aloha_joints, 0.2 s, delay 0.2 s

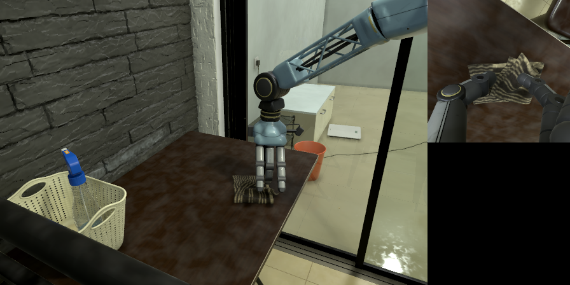R joints 21 75 10 49 -7 57 -130, 922 -247 783, 1 7 -100, -42 90 6, 36, tips 0 -16 176, 30 125 157, 0 43 178, -30 124 157. Torso joints 547. Camera 632 565 1299, 46 -78 -43, -87 -49 -5
[0.367, 1.304, 0.168, 0.861, -0.115, 0.997, -2.265, 0.24, 0.000, -0.016, 0.176, 0.030, 0.125, 0.157, 0.000, 0.043, 0.178, -0.030, 0.124, 0.157, 0.547]

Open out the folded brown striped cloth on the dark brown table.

[0.351, 1.244, 0.132, 0.977, -0.074, 0.922, -2.070, 0.12, 0.000, -0.016, 0.176, 0.030, 0.125, 0.157, 0.000, 0.025, 0.178, -0.030, 0.125, 0.157, 0.547]
